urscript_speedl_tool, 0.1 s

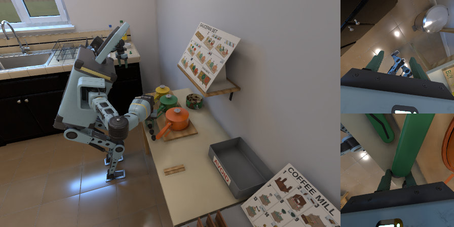R -150 816 914, 0 100 -1, 100 0 -3, 33. L -460 667 1608, -1 100 0, 86 1 -50, 70. Base. Camera 1602, -1 62 79, 100 1 0

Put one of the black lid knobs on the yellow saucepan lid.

speedl(in_tool([0.000, 0.000, 0.000, 0.00, 0.00, 0.00]), a=5) # right
rq_move(255) # right
speedl(in_tool([0.000, 0.000, 0.000, 0.00, 0.00, 0.00]), a=5) # left
rq_move(92) # left
set_base([0.000, 0.000, 0.00])
